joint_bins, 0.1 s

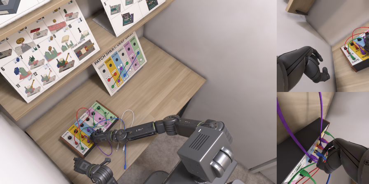R joints 38 8 -70 63 -46 -18 10, 616 68 895, 94 -7 -32, 6 100 -3, 1, tips 17 29 90, 16 47 92, 6 38 52, -9 36 46, -18 35 42. L joints -2 9 -3 127 -11 -71 22, 495 244 1007, 33 9 -94, -91 -25 -34, 12, tips 14 -22 90, 14 -57 92, 5 -37 62, -8 -34 55, -18 -33 50. Torso joints 843. Base. Camera 154 285 2187, 30 -41 -86, -75 -66 6

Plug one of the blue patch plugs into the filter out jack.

127 126 131 125 124 130 130 0 128 128 128 128 128 128 128 128 128 128 128 128 128 128 128 128 128 128 128 128 128 128 38 128 128 128 128 128 128 128 128 128 128 128 128 128 128 128 128 128 128 128
